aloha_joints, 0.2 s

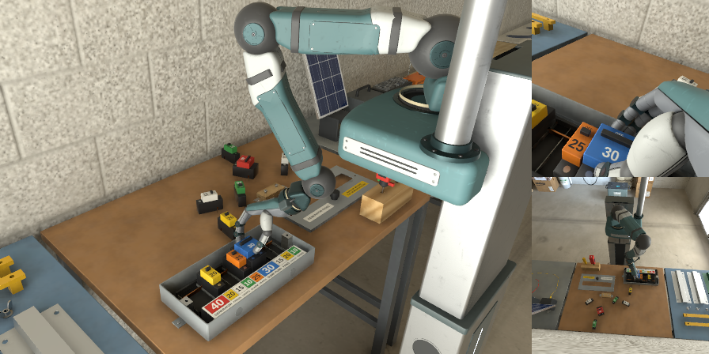R joints -32 82 127 -74 41, 343 215 882, 0 46 -89, 100 1 0, 39, tips 15 20 124, 21 74 125, 4 75 125. Torso joints 893. Base. Camera -295 839 1588, 59 -63 -50, -72 -69 2
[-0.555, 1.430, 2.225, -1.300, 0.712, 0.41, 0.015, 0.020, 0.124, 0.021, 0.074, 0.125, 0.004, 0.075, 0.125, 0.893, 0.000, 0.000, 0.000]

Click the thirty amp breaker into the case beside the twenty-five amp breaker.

[-0.553, 1.473, 2.183, -1.300, 0.711, 0.25, 0.017, 0.045, 0.117, 0.021, 0.057, 0.121, 0.004, 0.065, 0.123, 0.893, 0.000, 0.000, 0.000]
